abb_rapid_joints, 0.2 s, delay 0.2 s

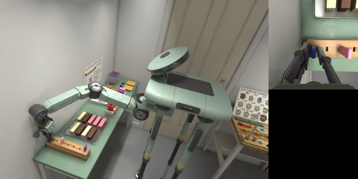R joints -4 107 -99 68 -76 100 -21, 725 338 102, 2 -21 -98, -100 -2 -2, 22. Torso joints 618. Base. Camera 139 878 947, 16 -83 -53, -95 -27 14
MoveAbsJ [-4.5,107.4,-98.9,67.5,-75.9,99.7,-20.9], vmax, fine, tool0;
g_MoveTo 22.1;
Set_torso [618.0];
Set_base [0.0,0.0,0.0];

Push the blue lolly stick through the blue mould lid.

g_MoveTo 0.1;
Set_base [0.0,-0.1,0.0];
